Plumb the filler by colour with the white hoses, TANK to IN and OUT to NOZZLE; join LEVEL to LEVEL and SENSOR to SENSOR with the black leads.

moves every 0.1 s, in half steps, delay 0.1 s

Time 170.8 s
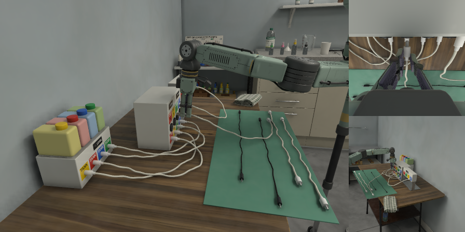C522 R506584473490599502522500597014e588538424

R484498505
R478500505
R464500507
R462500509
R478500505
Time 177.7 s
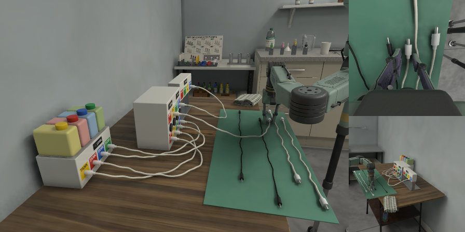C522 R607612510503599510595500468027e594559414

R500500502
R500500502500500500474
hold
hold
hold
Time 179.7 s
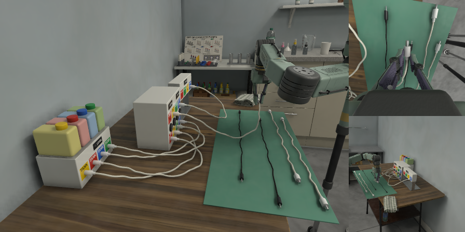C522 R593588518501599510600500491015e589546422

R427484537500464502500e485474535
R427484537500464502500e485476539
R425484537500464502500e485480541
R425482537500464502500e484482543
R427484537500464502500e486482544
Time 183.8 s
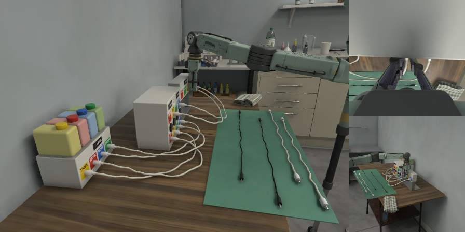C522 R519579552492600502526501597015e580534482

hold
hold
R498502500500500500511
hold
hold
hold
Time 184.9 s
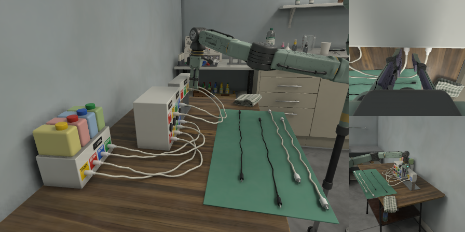C522 R522573552490599503530500596026e580532479

R559492482500536498500e498496438
R563500484500538498500e498498446
R567502484500540498500e500500448
R569504486500540500500
R574506491500538500500
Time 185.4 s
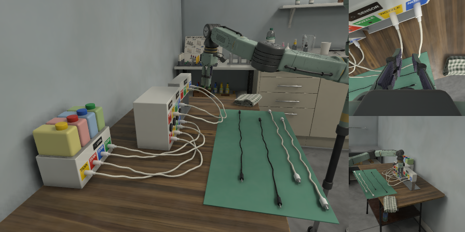C522 R539572547491599506560500580026e579530463

R582508493500538498500
R588510495500540498500
R588510495500540498500e501510476
R590510497500538498500e503504476
R588508497500538498500
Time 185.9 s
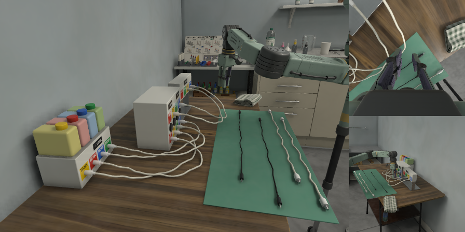C522 R561574545494599509584500554026e579534453

R590510497498538498500
R588510495498538498500
R590510497500540498500e498512496
R588510497500538498500e498510496
R588510497500538498500e498510504
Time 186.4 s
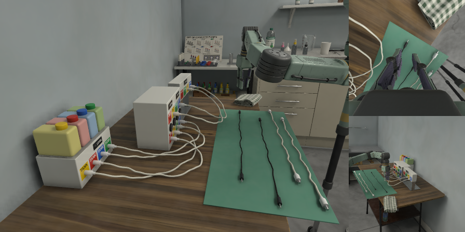C522 R586576544497599510598501521026e579536450

R588510495500538498500e498510508
R590516495500538500500e497508516
R592528497500538500500e495516520
R584550497500532498500e495528522
R572570497500524498500e495536520
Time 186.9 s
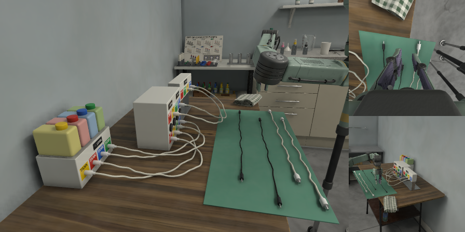C522 R610582543500599511599501486026e579539453

R554568498500514498500
R536552499500508498500
R520530499
R506510498500502500500
hold
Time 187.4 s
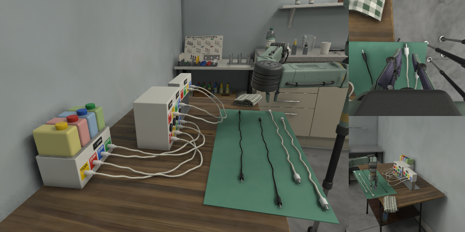C522 R621596543502599510597500476026e578546457

hold
R496526492500494500500
R495554484500490500500
R495562482500490500500
R497556484500492500500e505526480
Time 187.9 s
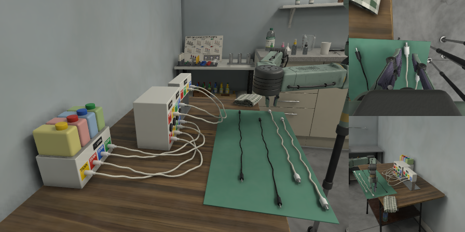C522 R620605540502599510598500481026e578552453

R498544490500494500500e503516484
R498532496
R500518500
hold
hold
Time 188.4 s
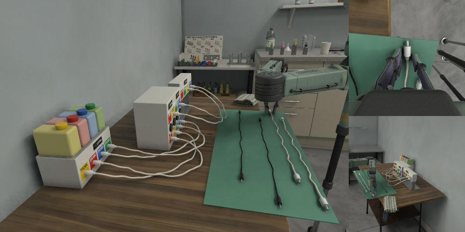C522 R620612539502599510599500484026e579555451

R500500500500500500474
hold
hold
hold
hold
hold
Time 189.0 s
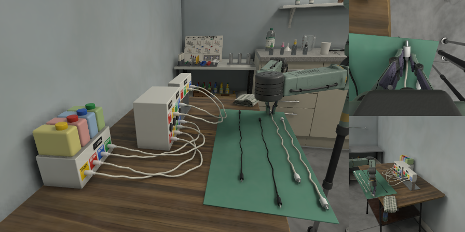C522 R620612539502599510599500484015e579554451

hold
hold
R500496500
R500468500
R498438500
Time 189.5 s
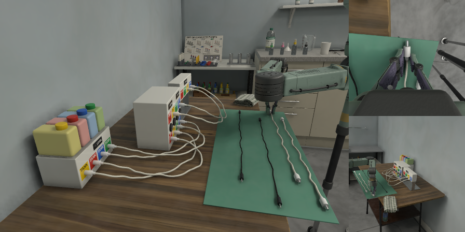C522 R620612539502599510599500484014e579554451

R486416500500496500500
R468408499500490500500e502450490
R438426496500478498500e507456474
R410452495500468500500
R394470492500464500500
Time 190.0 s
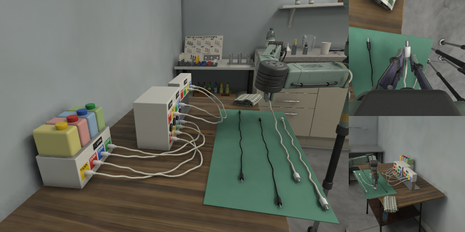C522 R610590538501599511600500495014e580543446

R390478492500462500500
R390480492498460500500
R392482494498462502500e504480486
R390482494500462502500e504476492
R392482492500462502500
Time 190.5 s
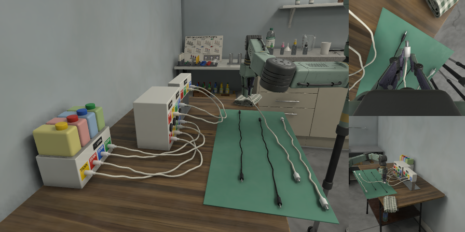C522 R584585536498600510596499527014e581541442

R390480492500460502500
R392480494500462502500
R390480494500462502500e497482518
R392480494500462502500e497478524
R394480494500460502500e495482532
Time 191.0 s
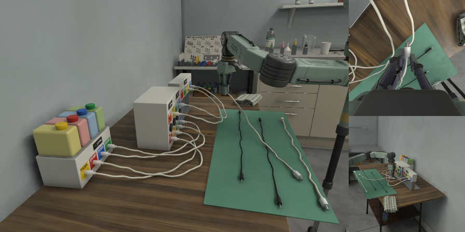C522 R555580535495600509581499559014e581538444

R404486497500462502500e495486534
R424492497498462502500
R450500500498462502500
R470506503500462502500
R478510503500462502500
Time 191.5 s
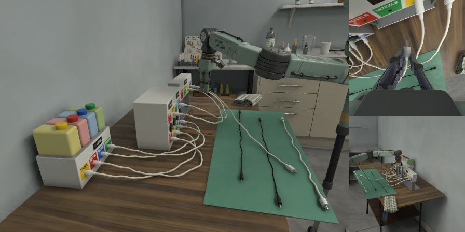C522 R531576533492600505552500585014e579535453

R476514507500466502500
R470514511500472502500
R462512513500484500500
R462510513500494500500
R476506507e499496520
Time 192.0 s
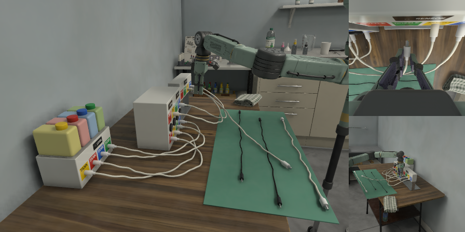C522 R524579535490599503530500595014e578536459

hold
hold
hold
hold
R490500504500498500500
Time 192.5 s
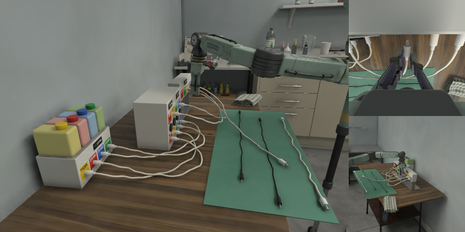C522 R521580536490599503530500595014e578535461

R480500507500496498500
R480500509
R480500507
R468500511
R447500516
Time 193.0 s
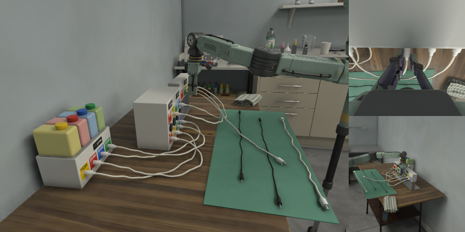C522 R518580538492600502528500596014e578535467

R456504512
R486510506
R506498500
R508498500
hold
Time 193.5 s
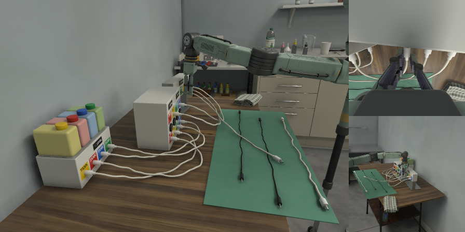C522 R513580539490599503528500596014e578536471

hold
R500498500
hold
R500500498
R504500490500506500500
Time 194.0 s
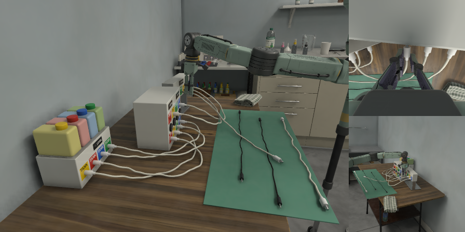C522 R513580539491600503528500596014e578536471

R509498482500512502500
R507498482500514500500
R502500486500512500500e501496482
Re500492494
R498498498500502500500
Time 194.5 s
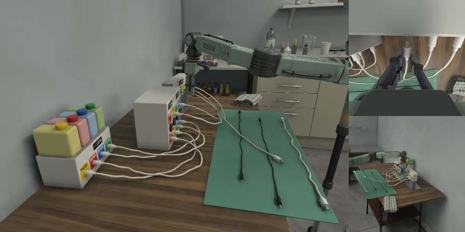C522 R515580536490599504537500593014e578536465

hold
R500500500
hold
R496500502496500494500
R492500502494500488500
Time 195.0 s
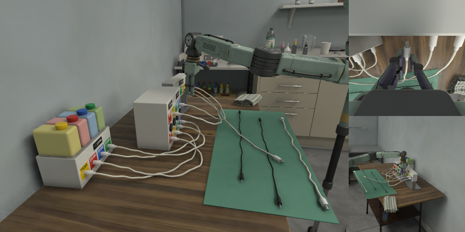C522 R514580535491600504538500593014e578535465

R490502504494498486500
R490502504494498490500
R492500504
R492498504
R490498504
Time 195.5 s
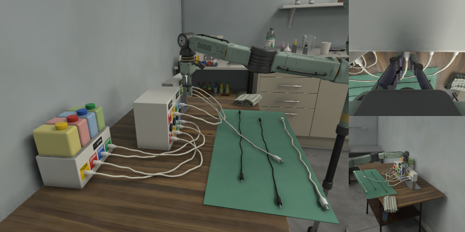C522 R512580536500600500537500593014e579535478

R492500504
R492500504
R500500500
hold
hold
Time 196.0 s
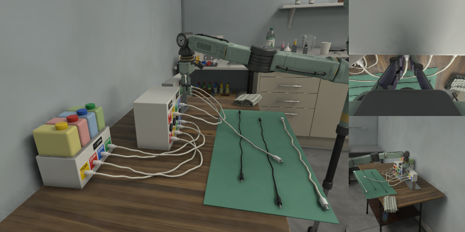C522 R511580537500600499537501593014e579535479

hold
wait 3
R504500500
R504498498
R500498500
R496498502
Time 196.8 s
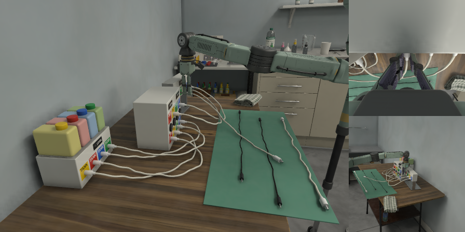C522 R512580536499600500537501593014e579535478

R494500504
R492500504
R492500504
R492502504
hold
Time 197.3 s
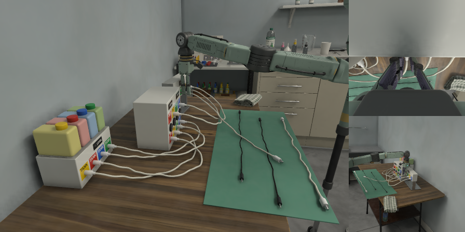C522 R510579537500600499537500593014e580534482

hold
hold
R500502500
R504502498 B503499500
R512500496 B506497500
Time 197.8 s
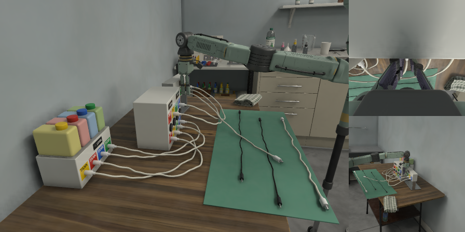C522 R510579537499600500537501593014e580534482

R518500493 B509495500
R520500491 B510494500
R522500491 B511494500
R522500491 B511494500
R518500493 B510494501
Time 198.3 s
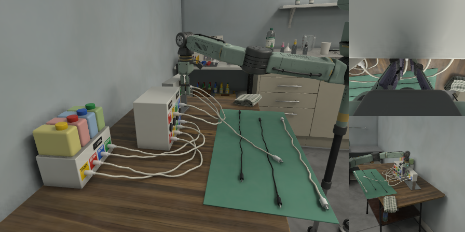C522 R510579537500600499537501593014e574535475

R514500494 B508496501
R506500496 B504498500
hold
hold
R500500500500500498500
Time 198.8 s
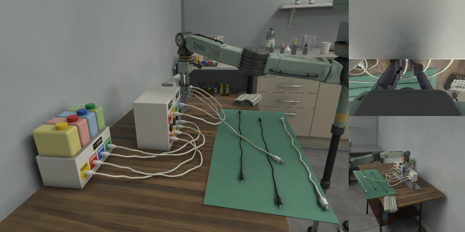C522 R510579537500600500537500593014e570536472

hold
R498500502498500498500
R494500504
R478500509
R465500515
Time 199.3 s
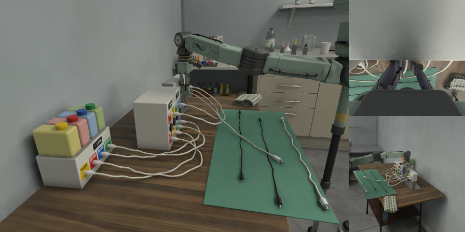C522 R509579537502600499537501593014e570535474

R476502509
R494502506
R504500504
R506500504
R506500504502502500500
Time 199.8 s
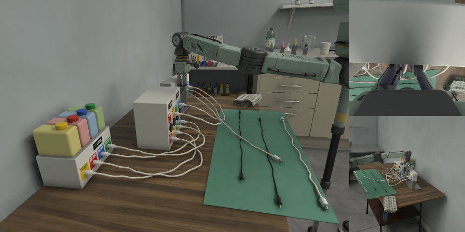C522 R507579537501600498537501593014e570535477

hold
hold
R500500500500500500500
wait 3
R502500500500500500512
hold
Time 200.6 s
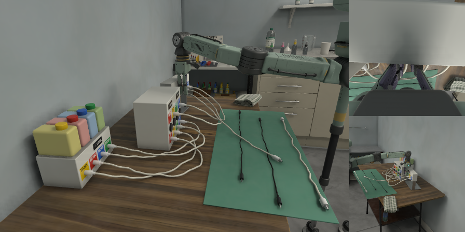C522 R507579537501600499537501593014e570535477

hold
hold
hold
hold
R504488500
